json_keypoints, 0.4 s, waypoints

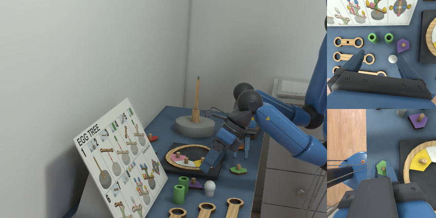R 373 109 66, -7 50 -87, 99 15 0, 28. L 445 347 113, 44 16 -88, -10 -97 -23, 94. Base. Camera 264 1714 686, 23 -93 -28, -97 -25 5
{"right": {"points": [381.6, 49.6, 169.4, 349.3, 105.4, 65.5, 396.2, 112.7, 65.6]}, "left": {"points": [392.2, 327.5, 218.7, 439.5, 291.4, 99.9, 450.9, 401.9, 125.6]}, "base": [0.0, 0.0, 0.000]}

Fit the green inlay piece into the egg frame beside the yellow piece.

{"right": {"points": [381.5, 50.0, 134.3, 348.6, 104.8, 30.0, 395.5, 112.6, 30.1]}, "left": {"points": [392.3, 327.4, 218.6, 439.6, 291.3, 99.8, 451.0, 401.8, 125.5]}, "base": [0.1, -0.1, 0.000]}
